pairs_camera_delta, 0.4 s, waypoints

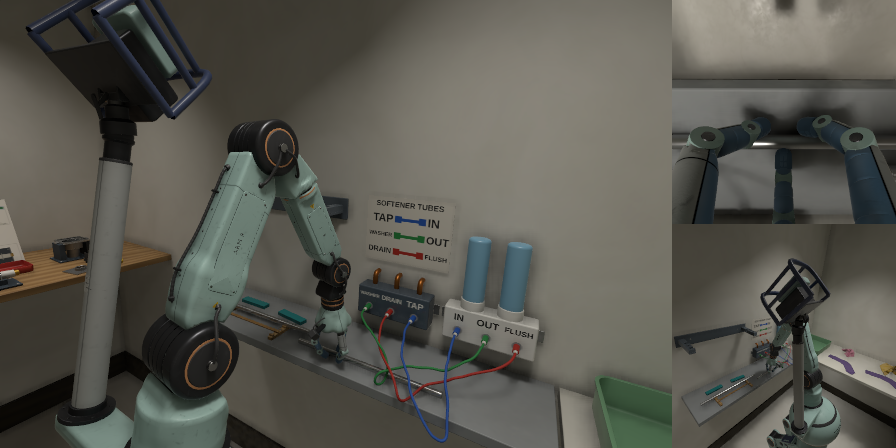R -4 351 898, 3 95 30, -48 -25 84, 30, tips 0 -23 146, 20 12 146, -21 11 147. Base. Camera 542, 4 -98 -19

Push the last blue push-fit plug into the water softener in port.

position x=-4 y=+1 z=-6 rotation rx=-0.2 ry=+0.0 rz=+0.1 thumb thumb_x=+0 thumb_y=-1 thumb_z=+0 index index_x=+1 index_y=+0 index_z=+0 middle middle_x=+1 middle_y=-1 middle_z=-1 | base forward=+0 left=+0 turn_left=+0.0
